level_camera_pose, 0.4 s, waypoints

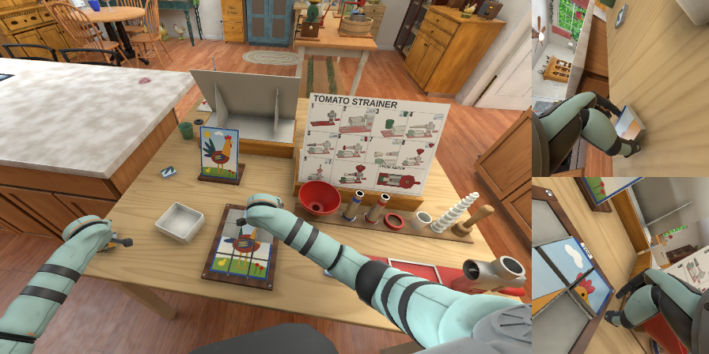R 51 604 395, 28 96 -1, 17 -3 99, 15, tips 13 20 104, 13 59 105, 5 36 63. L -489 631 317, -33 93 -14, 37 0 -93, 31, tips 13 -9 104, 13 -69 105, 5 -38 52. Base. Camera 644, 1 72 69, 100 -1 0
R513651349528596499517497599015t500500500i500500500m500500500 L378658329467593486537500407031t500500500i500500500m500500500 B500500500

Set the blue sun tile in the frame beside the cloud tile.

R512653349528596498517497599015m500499500 L378658329467593487537500407016t502488499i501511499
